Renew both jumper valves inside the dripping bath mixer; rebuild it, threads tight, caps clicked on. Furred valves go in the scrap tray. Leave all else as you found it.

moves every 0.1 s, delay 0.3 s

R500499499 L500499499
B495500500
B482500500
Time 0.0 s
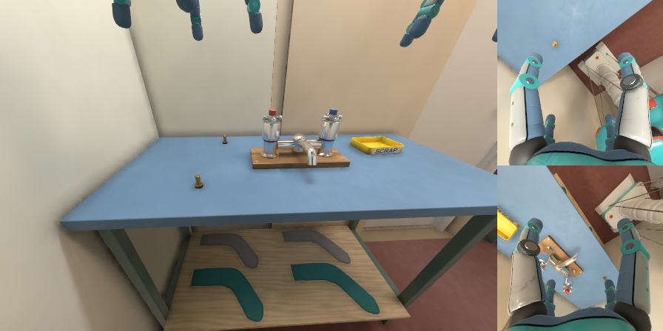C530 R571487320499600501402500481126t500427623i572500623m500572623r428500623e629447278 L484485313501600500598499520126t500573623i573500623m500427623r427500623e421448281

B467500500
B456500500
B454500500
B460500500
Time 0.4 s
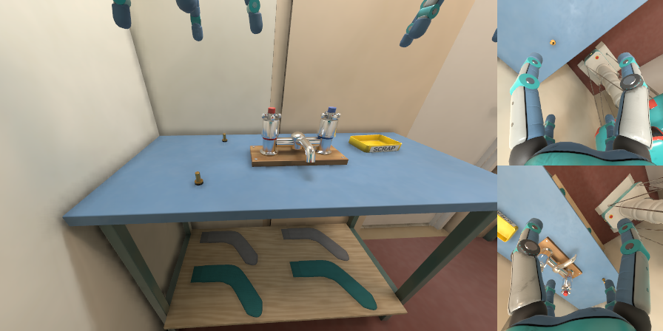C530 R571487320500600500402500481126t500427623i572500623m500572623r428500623e629447279 L484486313501600499598499520126t500573623i573500623m500427623r427500623e421448282

B472500500
B487500498
B496500490
B499500477
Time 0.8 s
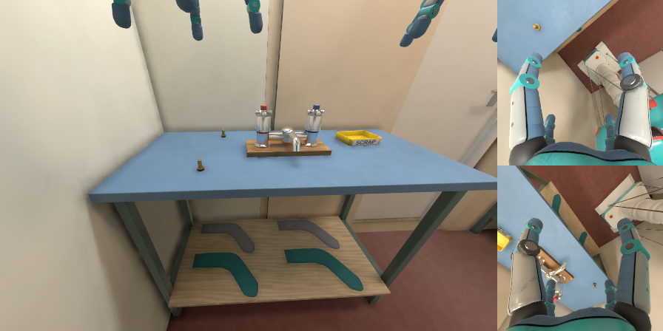C529 R571487320499600501402500481126t500427623i572500623m500572623r428500623e629447280 L484485313500600500598499520126t500573623i573500623m500427623r427500623e421448284

R502498498 B500500462
L503497496 B501498450
B501497441
R500500501 B501495433
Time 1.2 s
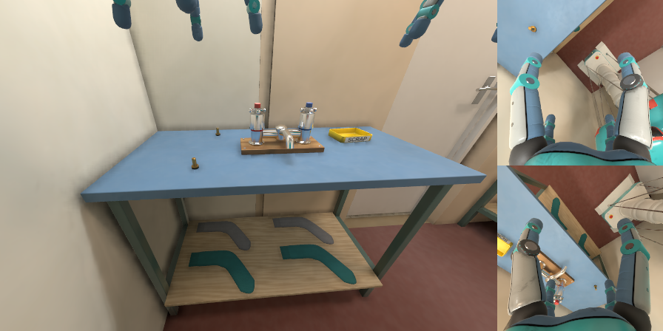C530 R571487320500600500402500481126t500427623i572500623m500572623r428500623e628447280 L484486313501600500598499520126t500573623i573500623m500427623r427500623e420448280

B501494427
B501491428
B501488434
R500499500 B501486438
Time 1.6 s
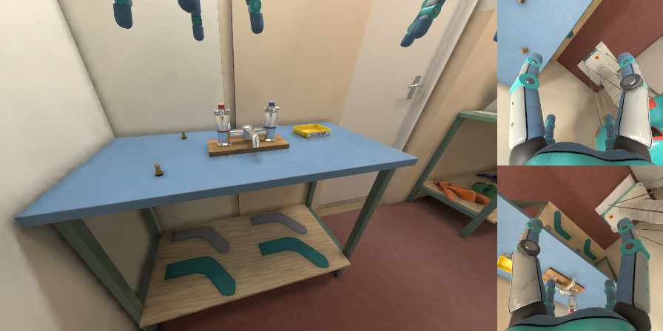C530 R572487319500600501402500481126t500427623i572500623m500572623r428500623e628447282 L485485313501600500598499520126t500573623i573500623m500427623r427500623e420448279

B500484445
B500482455
R499498499 B501480464
B502478477
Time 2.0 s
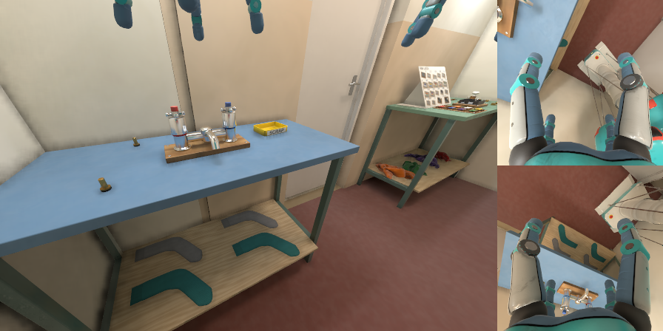C530 R572487319499600501402500481126t500427623i572500623m500572623r428500623e628447280 L485485313500600500598500520126t500573623i573500623m500427623r427500623e420448280

hold
hold
R500498498
L500498498
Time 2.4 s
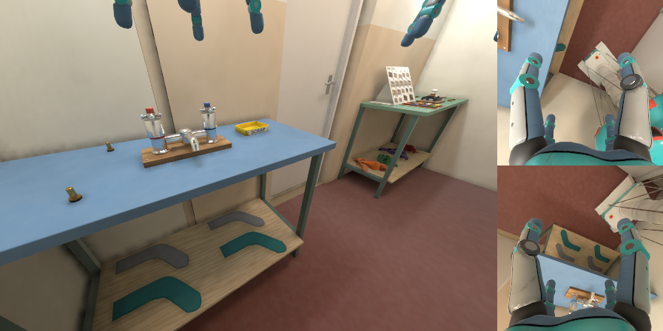C530 R572487320499600501402500481126t500427623i572500623m500572623r428500623e629447278 L485485313500600500598500520126t500573623i573500623m500427623r427500623e421448281

hold
hold
hold
hold
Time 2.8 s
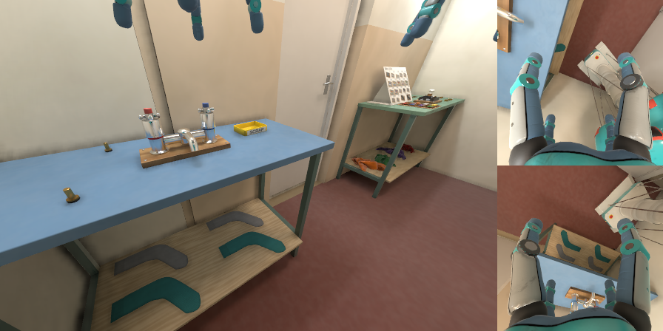C530 R571487320499600501402500481126t500427623i572500623m500572623r428500623e629447278 L485485313501600500598499520126t500573623i573500623m500427623r427500623e421448281

B502500500
B511500500
B528500501
B542500507
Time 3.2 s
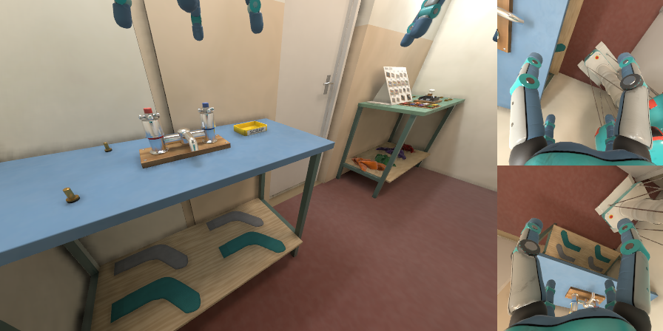C530 R571487320499600501402500481126t500427623i572500623m500572623r428500623e629447278 L484485313501600500598499520126t500573623i573500623m500427623r427500623e421448281

B551502515
B557503514
B560503511
B557504506
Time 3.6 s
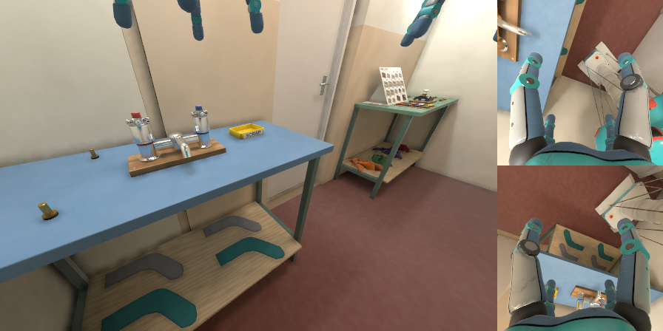C530 R571487320499600501402500481126t500427623i572500623m500572623r428500623e629447275 L485485313500600500598500520126t500573623i573500623m500427623r427500623e421448279

B550504504
B541504500
B528504496
hold
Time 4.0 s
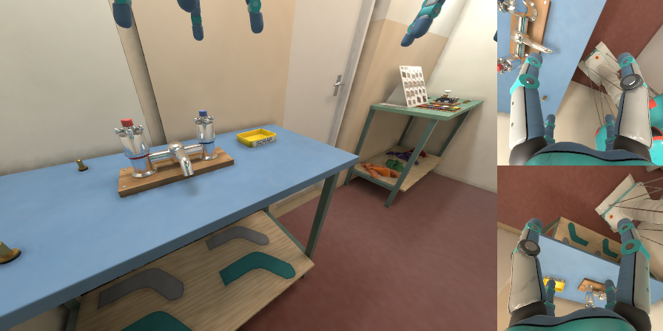C530 R572487320499600501402500481126t500427623i572500623m500572623r428500623e630447274 L485485313501600500598500520126t500573623i573500623m500427623r427500623e422448279

hold
hold
hold
hold
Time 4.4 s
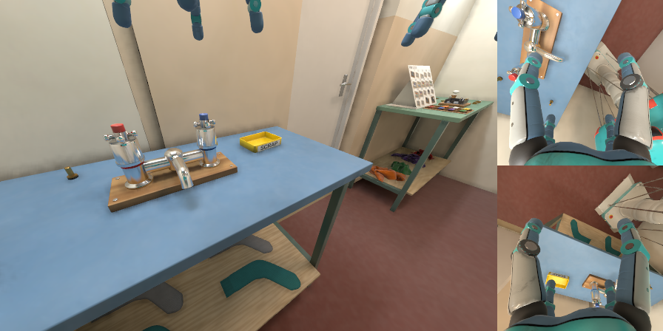C530 R572487319500600500402500481126t500427623i572500623m500572623r428500623e629447277 L485485313501600500598499520126t500573623i573500623m500427623r427500623e421448280

hold
hold
hold
hold
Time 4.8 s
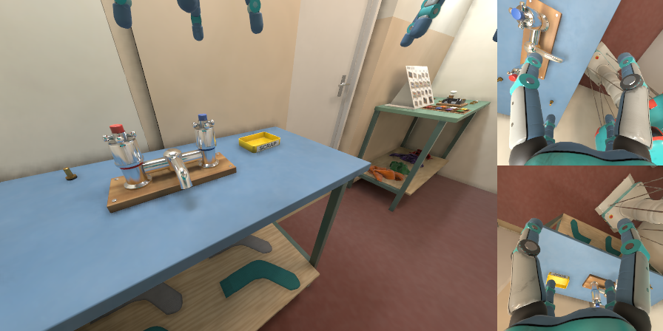C530 R571487320500600500402500481126t500427623i572500623m500572623r428500623e629447277 L484486313501600500598499520126t500573623i573500623m500427623r427500623e421448281

hold
B500500501
B500500509
B499500523
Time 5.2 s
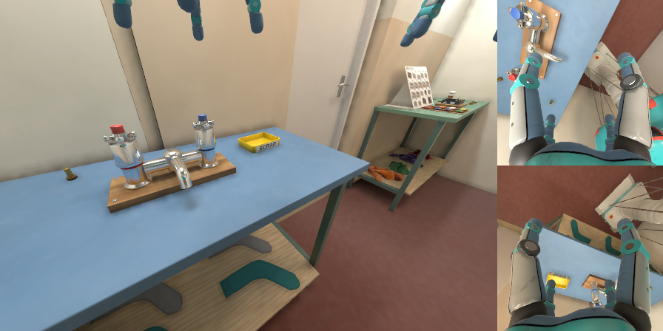C530 R571487320500600501402500481126t500427623i572500623m500572623r428500623e629447278 L484485313501600500598499520126t500573623i573500623m500427623r427500623e421448281

B499500541
R499498499 L499498498 B499501556
L498499500 B499503564
R499499501 B499505569
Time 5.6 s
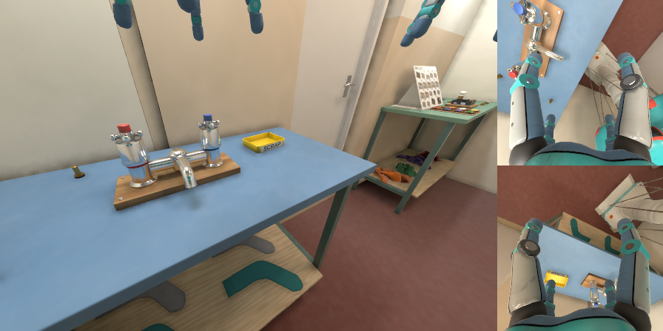C530 R571487320499600501402500481126t500427623i572500623m500572623r428500623e630447276 L485485313500600500598500520126t500573623i573500623m500427623r427500623e422448283

R499499500 B499506567
B499509560
B499511550
B499513536
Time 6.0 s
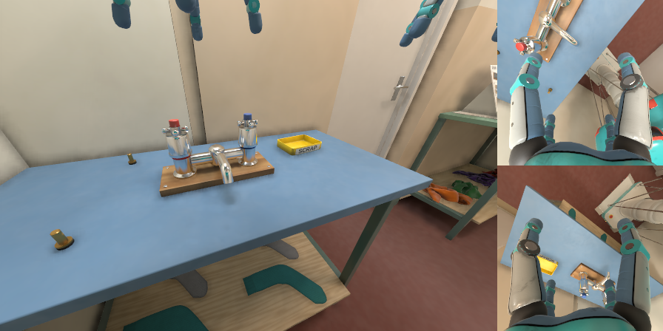C530 R571487320499600501402500481126t500427623i572500623m500572623r428500623e630447275 L484485313501600500598499520126t500573623i573500623m500427623r427500623e423448283

R501499499 B498515521
hold
R503498496 L503498497
hold
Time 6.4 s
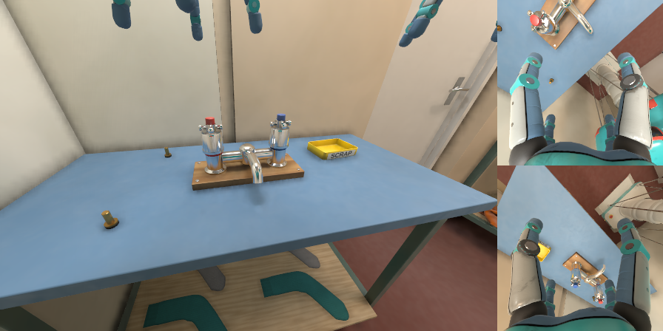C530 R571487320500600501402500481126t500427623i572500623m500572623r428500623e629447277 L484485313501600500598499520126t500573623i573500623m500427623r427500623e421448282

hold
R499499500 L499499500
hold
hold
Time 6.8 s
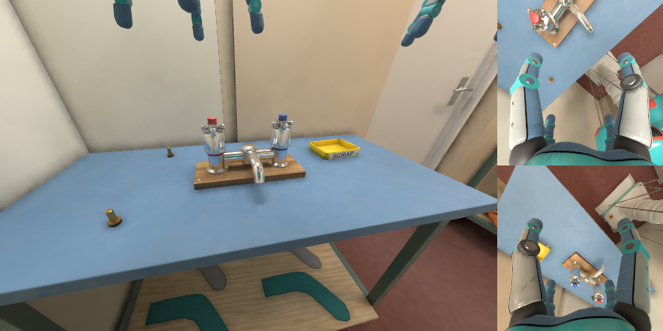C530 R572487320499600501402500481126t500427623i572500623m500572623r428500623e629447278 L485485313501600500598499520126t500573623i573500623m500427623r427500623e421448282

hold
hold
B501500500
B509500500
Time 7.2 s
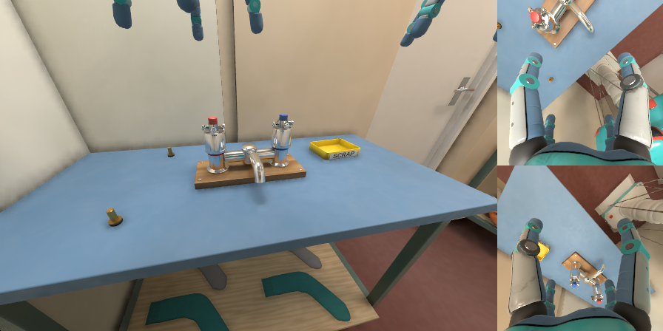C530 R571487320500600501402500481126t500427623i572500623m500572623r428500623e629447278 L484485313501600500598499520126t500573623i573500623m500427623r427500623e421448281

B523500500
B535500495
B539499489
B533498489
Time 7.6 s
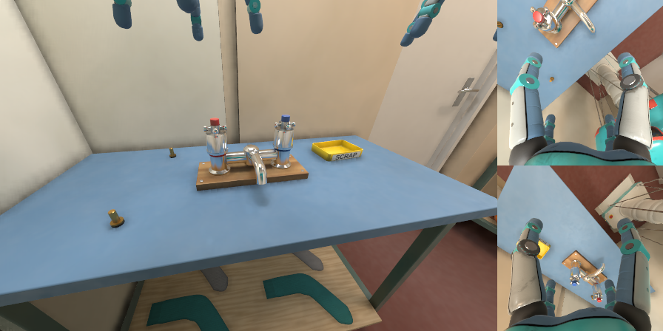C529 R571486320499600501402499481126t500427623i572500623m500572623r428500623e629447277 L484485313500600501598500520126t500573623i573500623m500427623r427500623e421448282

B519498491
hold
hold
hold
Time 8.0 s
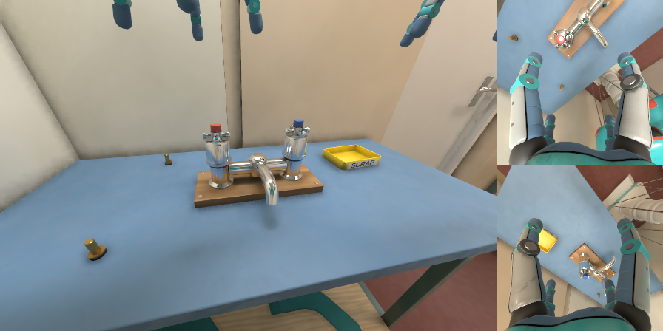C530 R571487320500600500402500481126t500427623i572500623m500572623r428500623e629447276 L484486313501600499598500520126t500573623i573500623m500427623r427500623e421448279

hold
hold
hold
hold
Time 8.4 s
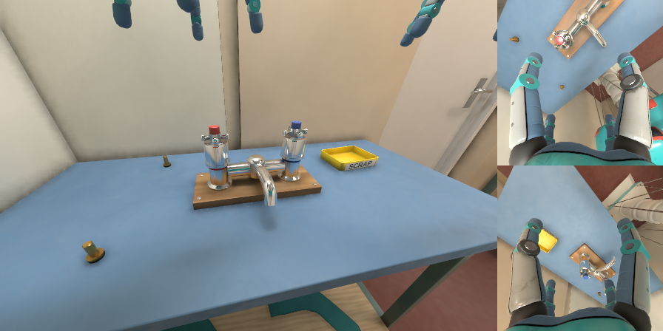C530 R571487320499600501402500481126t500427623i572500623m500572623r428500623e629447278 L484485313501600500598499520126t500573623i573500623m500427623r427500623e421448281

hold
hold
B500500500
R500502498e500510503 L500502498e500504500
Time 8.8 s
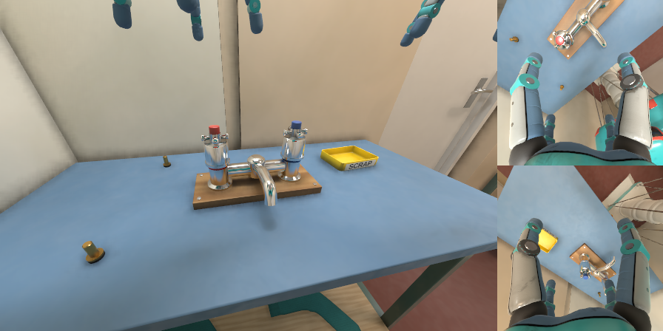C529 R571487320499600501402500481126t500427623i572500623m500572623r428500623e629447278 L484485313501600500598499520126t500573623i573500623m500427623r427500623e421448282

R500510499e500526507 L500510499e500511500
R500518500e500539509 L500518500e500519501
R500521500e499542509 L500521500e499522501
R500520499e499540508 L500520499e500522501
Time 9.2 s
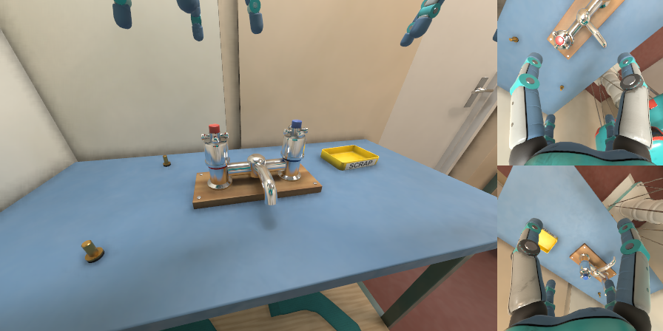C529 R571487320500600501402500481126t500427623i572500623m500572623r428500623e629447279 L484485313501600500598499520126t500573623i573500623m500427623r427500623e421447282

R500515499e498533508 L500514499e500517501
R500506499e498524507 L501505499
hold
L500499498
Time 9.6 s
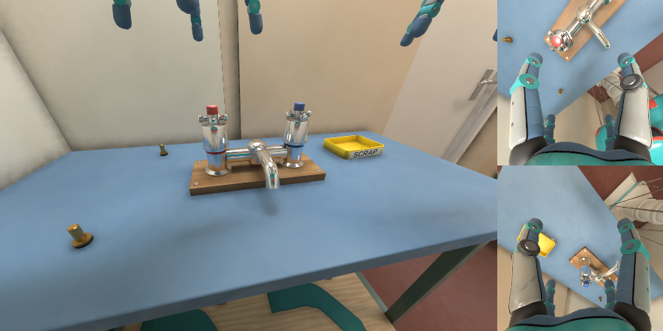C530 R571486320500600501402500481126t500427623i572500623m500572623r428500623e629455282 L484485313500600500598500520126t500573623i573500623m500427623r427500623e421446282

hold
hold
R487503506t500503500i497500500m500497500r503500500e493498508 L499504506t500497500i496500500m500504500r504500500
R474507512500501500500t500512500i489500500m500489500r511500500e482494518 L498508512500501500500t500488500i488500500m500512500r512500500
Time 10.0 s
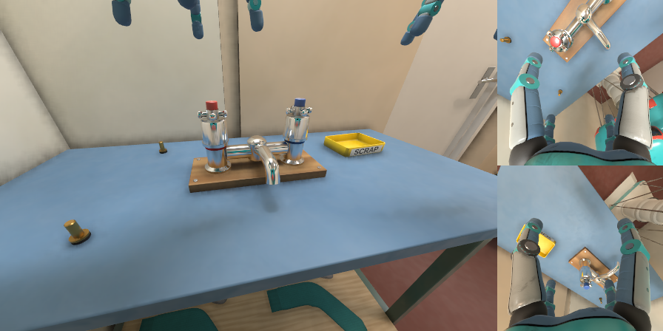C530 R571486320500600501402500481126t500427623i572500623m500572623r428500623e628460284 L484485313501600500598499520126t500573623i573500623m500427623r427500623e421447282

R468509515500507500500i488500500m500488500r512500500e478491520 L497510515500507500500t500488500i488500500m500512500r512500500
R469509516500514500500t500510499i489500499m500489499r511500499e477491519 L498509515500514500500t500490500i489500500m500511500r511500500
R470508515500517500500t500507499i490500499m500490499r510500499e475496520 L498509514500517500500t500493500i489500500m500511500r511500500
R469508515501517500500t500506500i489500500m500489500r511500500 L498509513500518500500t500494500i489500500m500511500r511500500
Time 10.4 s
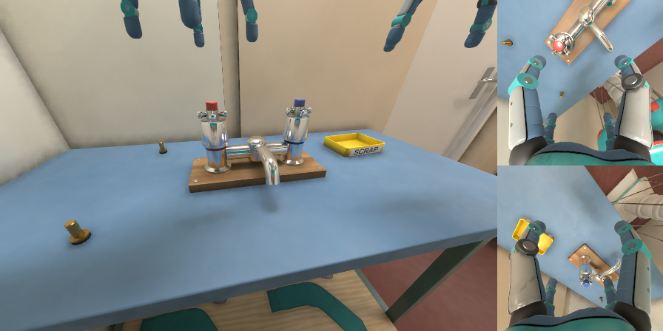C530 R564489323500600500401500483118t500435624i566500624m500566624r434500624e625459288 L484488316500600500598500518117t500566624i565500624m500435624r435500624e421449282

R469508515501517500500t500505500i488500500m500488500r512500500 L498509514501518500500t500495500i489500500m500511500r511500500
R469508515500518500500t500505500i488500500m500488500r512500500 L498509515501518500500t500495500i489500500m500511500r511500500
R470508514500518500500t500507500i488500500m500488500r512500500 L498509514500518500500t500493500i489500500m500511500r511500500
R469508515501517500500t500508500i488500500m500488500r512500500 L498509514500517500500t500492500i488500500m500512500r512500500
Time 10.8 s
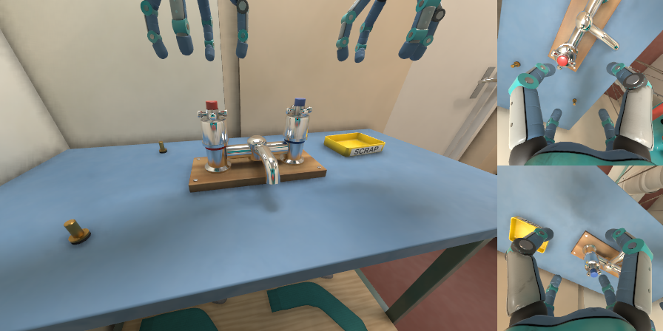C530 R551493331500600500400500508095t500444623i553500623m500553623r447500623e614456296 L483492323500600500600500493094t500556624i552500623m500448623r448500623e424452283

R469509515501517500500t500509500i488500500m500488500r512500500 L497509514500517500500t500491500i488500500m500512500r512500500
R470508515501517500500t500509500i489500500m500489500r511500500 L498509514500518500500t500491500i488500500m500512500r512500500
R472507514501517500500t500511500i495500500m500495500r505500500 L498509514501518500500t500491500i494500500m500506500r506500500
R475506511500516500500t500512500i495500500m500495500r505500500 L498508513501516501500t500488500i495500500m500505500r505500500
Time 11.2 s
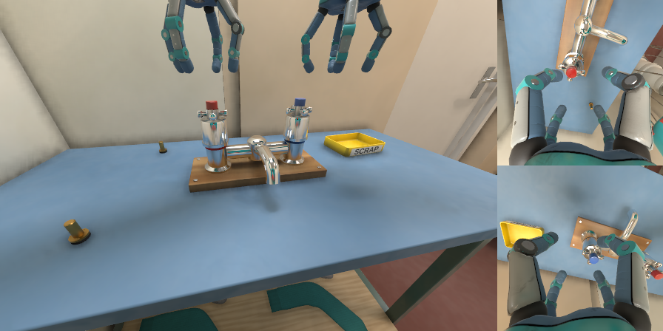C530 R537497338500600500406500534074t500452623i539500623m500539623r461500623e601459304 L482496330500600500594499467074t500548624i540500624m500460624r460500624e426455284

R485503506500510500500i499500500m500499500r501500500 L499505507500510501500t500496499i497500499m500503499r503500499
Rt500507498i486500496m500486496r514500496 Lt500491497i485500495m500515495r515500495
Rt500503500i499500500m500499500r501500500 Lt500496500i499500500m500501500r501500500
Rt500507498i490500497m500490497r510500497 Lt500491498i490500497m500510497r510500497
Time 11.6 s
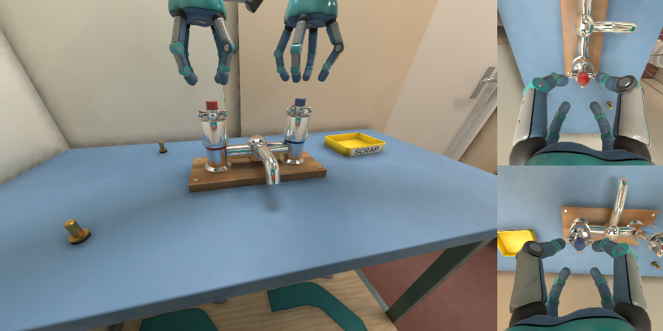C530 R526500344500600499417501555053t500465623i531500623m500531623r469500623e589460309 L481501336500600500584500445054t500536624i531500624m500469624r469500624e430457285

R500499499t500516495i482500492m500482492r518500492 Lt500484495i482500492m500518492r518500492
Rt500500501i504500501m500504501r496500501 Lt500500501i505500501m500495501r495500501
Lt500504502
L500498499
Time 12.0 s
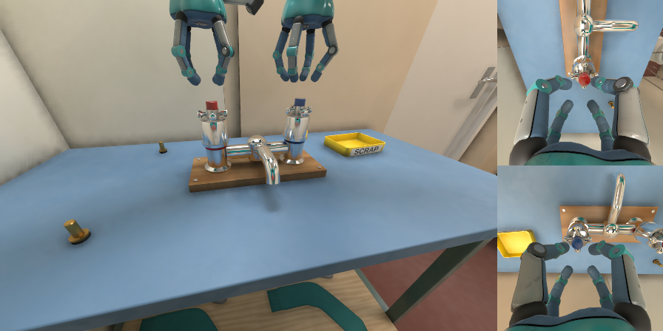C530 R526500344500600500417500556038t500472622i524500621m500524621r476500621e587460309 L481501336500600500583500444038t500528622i523500621m500477621r477500621e431458285

hold
hold
hold
hold
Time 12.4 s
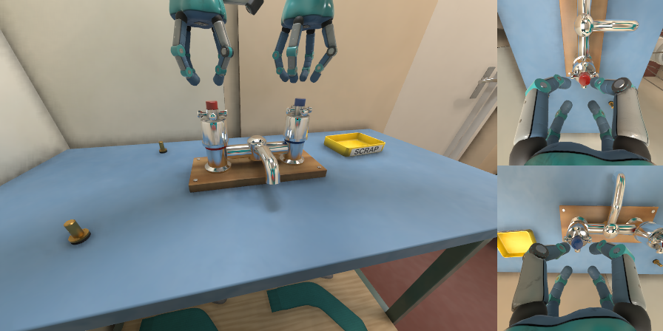C530 R526501344500600500417500556043t500471623i528500623m500528623r472500623e587461309 L481501336500600500583500444043t500529623i528500623m500472623r472500623e431457285

L501498498
R501497498 L501497498
hold
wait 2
R502507497t500504500i496500500m500496500r504500500 L503506496t500496500i497500500m500503500r503500500
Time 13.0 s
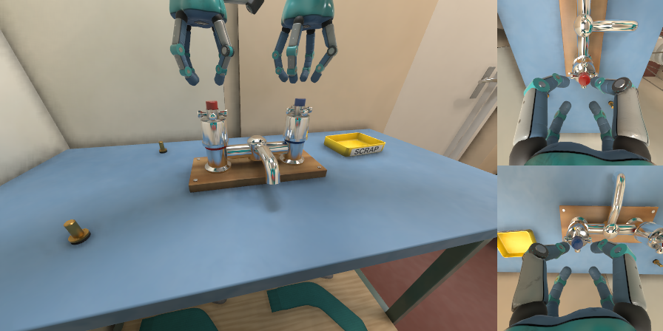C530 R526500344500600500417500556045t500470623i529500623m500529623r471500623e588460309 L481501336500600500583500444045t500529623i530500623m500471623r471500623e431457285

R505515494t500505500 L505514494i496500500m500504500r504500500
R505519494t500505500i496500500m500496500r504500500 L504519494t500496500i496500500m500504500r504500500
R502518497t500505500i496500500m500496500r504500500 L502518496t500496500i496500500m500504500r504500500
R500514498t500505500i496500500m500496500r504500500 L501513498500500499500t500496500i496500500m500504500r504500500
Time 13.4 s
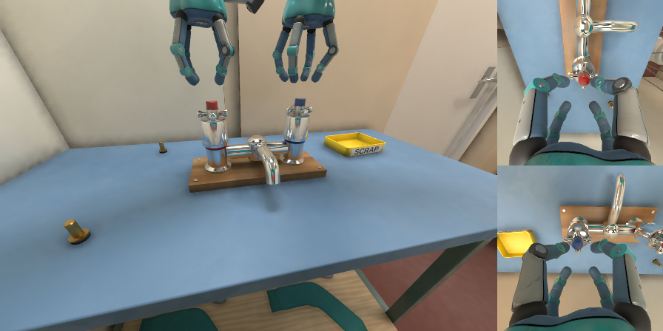C530 R526501343500600500417500556044t500471623i529500623m500529623r471500623e588461309 L482501335500600500583500444044t500529623i529500623m500471623r471500623e431458285

R500509498t500505500i496500500m500496500r504500500 L500508499t500496500i496500500m500504500r504500500
R501503499t500505500i496500500m500496500r504500500 L500503499t500496500i496500500m500504500r504500500
Rt500505500i496500500m500496500r504500500 L500500499t500496500i496500500m500504500r504500500
Rt500505500i496500500m500495500r504500500 Lt500496500i496500500m500504500r504500500
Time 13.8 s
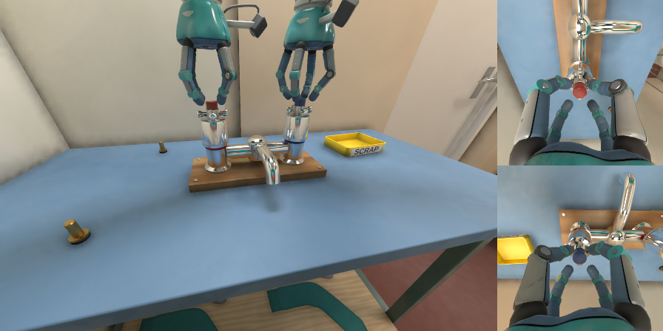C530 R527509342500600500417500556033t500478623i524500623m500524623r476500623e591465309 L483509334500600500583500444034t500523623i525500623m500475623r475500623e430462285

Rt500505500i495500500m500495500r505500500 Lt500496500i496500500m500504500r504500500
Ri495500500m500495500r505500500 Lt500496500i496500500m500504500r504500500
Rt500500499i495500500m500495500r505500500 Lt500496500i495500500m500505500r505500500
Rt500499499i495500500m500500499r501500500 Lt500499500i495500500m500505500r505500500
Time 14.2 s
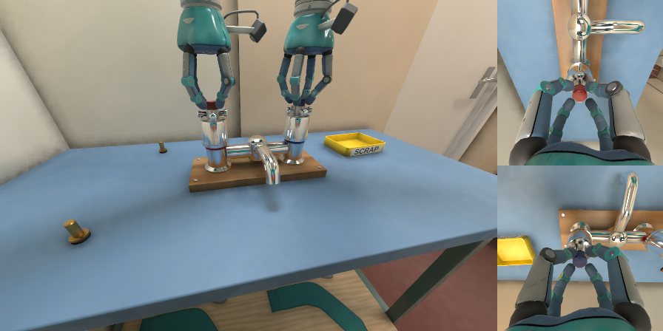C530 R527511342500600500417500556023t500483623i520500623m500520623r480500623e591466309 L483510334500600500583500444025t500519623i520500623m500480623r480500623e429463285

Rt500503499i499500499m500498499r502500499 Lt500501500i499500500m500500499r505500500
Rt500515493i483500490m500482490r518500490 Lt500493497i491500496m500509496r508500496
Rt500525485i470500477m500468478r532500477 Lt500481489i475500484m500525484r524500484
Ri470500478m500468478 Lt500472481i463500470m500537471r536500470
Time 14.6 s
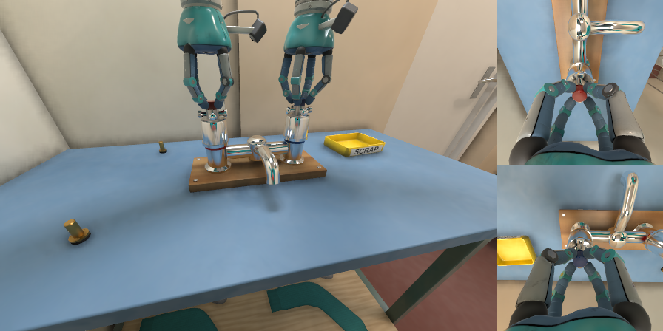C530 R527510342500600500417500556020t500484623i516500624m500517624r483500624e591466309 L483510334500600500583500444019t500516624i517500624m500483624r484500623e429463285

Ri472500480r530500479 Lt500471478i461500465m500539466r537500466
Li462500466r536500468
Lt500473479e500491499
Le502482499
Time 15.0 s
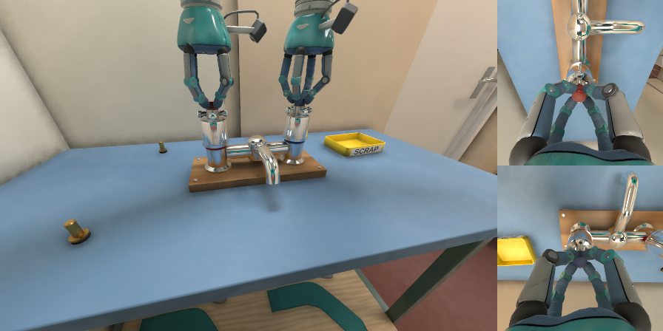C530 R528511342500600500417500556015t500487623i513500622m500515623r485500622e591466309 L483510334500600500583500444015t500513622i515500622m500485622r486500622e429463285

Le503478498
Le503480497
L499500499e505481498
Rt500523484i471500479m500468476r532500477 Le505480496
